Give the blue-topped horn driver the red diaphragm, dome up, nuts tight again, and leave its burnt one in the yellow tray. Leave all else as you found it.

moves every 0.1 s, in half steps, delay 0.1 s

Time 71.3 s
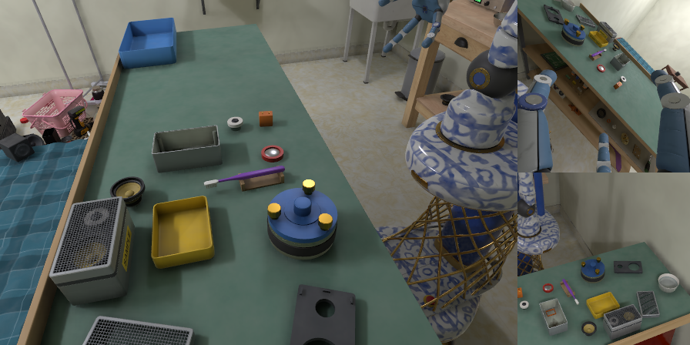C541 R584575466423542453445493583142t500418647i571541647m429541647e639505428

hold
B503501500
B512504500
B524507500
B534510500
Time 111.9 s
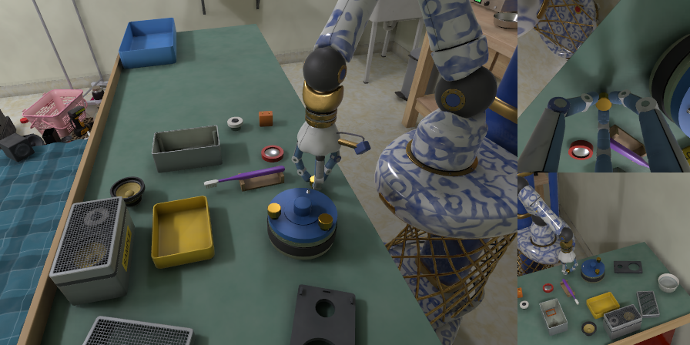C541 R527627393500600500412500453019t500483646i515508646m484509646e571516441

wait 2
R500500500500498500500t500512495i486492492m513491493
Rt500505498i493496497m506496497
R500498500t500499500i501500500m500501500
R500492500500506500500i501500500m499501500
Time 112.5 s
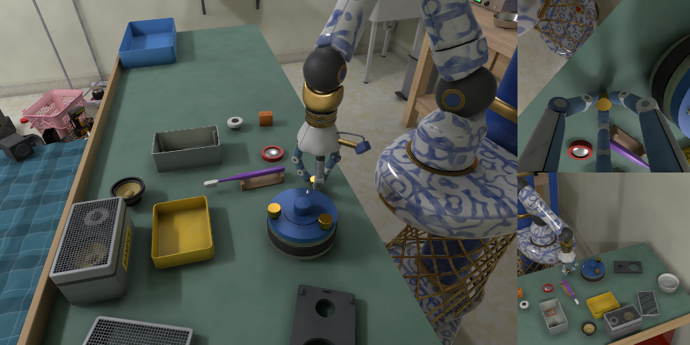C541 R527627392500600500412500452020t500482647i515509646m483509647e571516441

R500474500500528500500t500499500i502501500m499501500
R500456500500550500500t500498500m498501500
R500438500500572500500t500496500i503502500m497501500
R498428500500588498500t500494500i504503500m496502500e570464444
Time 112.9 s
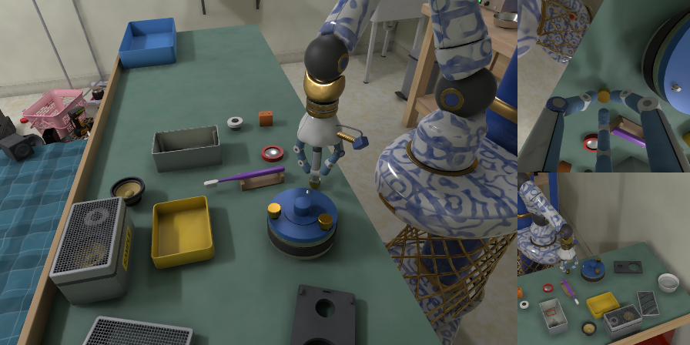C541 R526618393500600500401500485026t500480647i517510646m481511647e580511435

R501430492498596498500i504503500e565470436
R500438484498596498500
R498452467500596498500
R498468451500594498500
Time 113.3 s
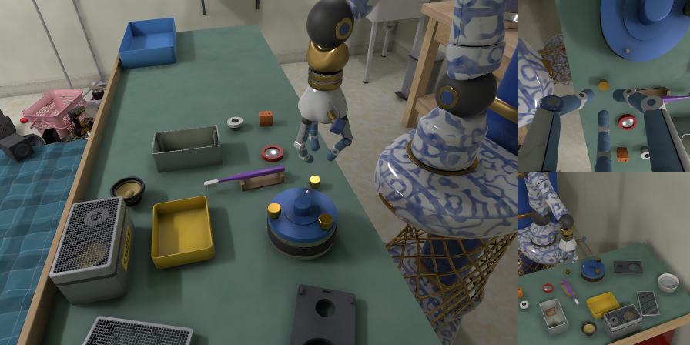C541 R526605389500600500416500554034t500475647i521512646m478512647e592506419

R496484439498596498500
R497494429498596498500e454510516
R496500423501596496500e444514511
R496502423500596498500e446514495
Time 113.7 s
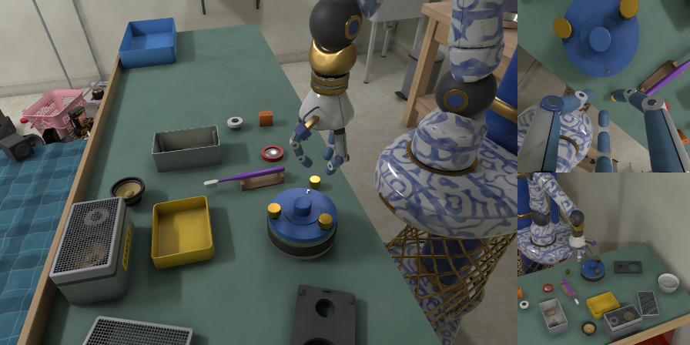C541 R526603374500600500471500596034t500475647i521513646m478512647e584508419

R496502421500598498500e452512484
R498500425500594498500e457512476
R498500439500574500500e469510476
R498500455500552500500e485506478
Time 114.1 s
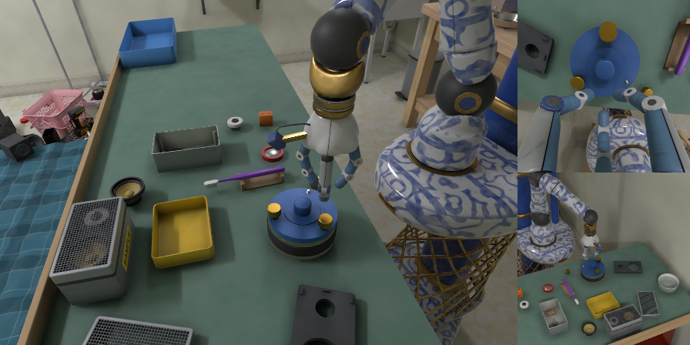C541 R525603359500600501535499594034t500475647i521513646m478512647e575510415

R500502466500542500500e498502471
R500504470500538500500e517496450
R499502474500532500500e532492438
R499500478500526502500e538494436
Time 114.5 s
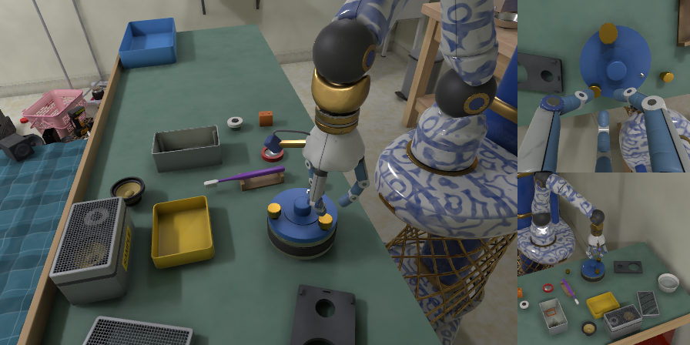C541 R525604352501600500560499580034t500475647i521513646m478512647e577510405

R498498484500520502500e533498448
R499496492500512502500e520500472
hold
R500500502
